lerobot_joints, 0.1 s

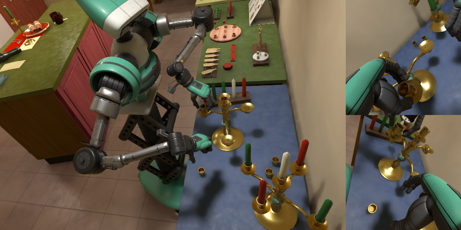R joints -29 56 28 125 88 -74 -47, 322 -311 207, 0 0 -100, 49 87 0, 70, tips 15 4 125, 24 89 126, 6 89 125, -10 40 66, -21 39 59. L joints 92 12 -101 124 49 -90 104, 316 -88 249, -1 1 -100, -98 19 1, 36, tips 15 -22 124, 24 -73 126, 6 -73 126, -10 -40 66, -22 -39 59. Torso joints 343. Base. Camera 503 -861 1022, -29 65 -70, 96 20 -22
{"right_j1.pos": -29.2, "right_j2.pos": 55.5, "right_j3.pos": 27.9, "right_j4.pos": 125.1, "right_j5.pos": 88.2, "right_j6.pos": -73.8, "right_j7.pos": -47.0, "right_grip.pos": 72, "right_thumb_x.pos": 14.9, "right_thumb_y.pos": 4.1, "right_thumb_z.pos": 124.7, "right_index_x.pos": 23.8, "right_index_y.pos": 88.6, "right_index_z.pos": 125.5, "right_middle_x.pos": 6.3, "right_middle_y.pos": 88.6, "right_middle_z.pos": 125.0, "right_ring_x.pos": -9.8, "right_ring_y.pos": 39.9, "right_ring_z.pos": 65.7, "right_little_x.pos": -21.2, "right_little_y.pos": 39.3, "right_little_z.pos": 59.5, "left_j1.pos": 92.2, "left_j2.pos": 12.5, "left_j3.pos": -100.8, "left_j4.pos": 124.1, "left_j5.pos": 48.5, "left_j6.pos": -89.6, "left_j7.pos": 103.7, "left_grip.pos": 37, "left_thumb_x.pos": 15.1, "left_thumb_y.pos": -21.7, "left_thumb_z.pos": 124.0, "left_index_x.pos": 23.9, "left_index_y.pos": -72.6, "left_index_z.pos": 125.8, "left_middle_x.pos": 5.9, "left_middle_y.pos": -72.8, "left_middle_z.pos": 125.7, "left_ring_x.pos": -9.6, "left_ring_y.pos": -40.4, "left_ring_z.pos": 65.8, "left_little_x.pos": -21.5, "left_little_y.pos": -39.4, "left_little_z.pos": 59.3, "t1.pos": 342.6, "forward.pos": 0.0, "left.pos": 0.0, "turn_left.pos": 0.0}

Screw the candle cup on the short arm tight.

{"right_j1.pos": -29.2, "right_j2.pos": 55.6, "right_j3.pos": 27.9, "right_j4.pos": 125.1, "right_j5.pos": 88.1, "right_j6.pos": -73.8, "right_j7.pos": -46.9, "right_grip.pos": 72, "right_thumb_x.pos": 15.0, "right_thumb_y.pos": 4.1, "right_thumb_z.pos": 124.7, "right_index_x.pos": 23.7, "right_index_y.pos": 88.8, "right_index_z.pos": 125.5, "right_middle_x.pos": 6.2, "right_middle_y.pos": 88.8, "right_middle_z.pos": 125.0, "right_ring_x.pos": -9.9, "right_ring_y.pos": 39.8, "right_ring_z.pos": 65.7, "right_little_x.pos": -21.8, "right_little_y.pos": 39.4, "right_little_z.pos": 58.9, "left_j1.pos": 89.4, "left_j2.pos": 4.9, "left_j3.pos": -98.8, "left_j4.pos": 117.7, "left_j5.pos": 52.9, "left_j6.pos": -104.3, "left_j7.pos": 120.2, "left_grip.pos": 37, "left_thumb_x.pos": 15.1, "left_thumb_y.pos": -22.2, "left_thumb_z.pos": 124.0, "left_index_x.pos": 23.9, "left_index_y.pos": -72.5, "left_index_z.pos": 125.8, "left_middle_x.pos": 5.9, "left_middle_y.pos": -72.7, "left_middle_z.pos": 125.7, "left_ring_x.pos": -9.7, "left_ring_y.pos": -40.5, "left_ring_z.pos": 66.1, "left_little_x.pos": -20.8, "left_little_y.pos": -38.9, "left_little_z.pos": 59.4, "t1.pos": 342.4, "forward.pos": -0.1, "left.pos": 0.0, "turn_left.pos": 0.0}
